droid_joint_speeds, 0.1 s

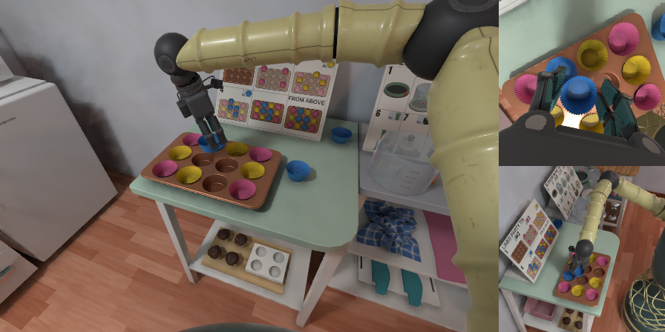R joints 118 3 78 91 108 91 -42, 662 208 901, 15 -22 -96, -82 -58 0, 62. Torso joints 409. Head 9 41. Camera 133 14 1265, 74 12 -66, 16 -99 0

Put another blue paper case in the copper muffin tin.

[0.00, -0.09, 0.02, 0.06, 0.02, -0.03, 0.15, 0.45, 0.000, 0.00, 0.00]
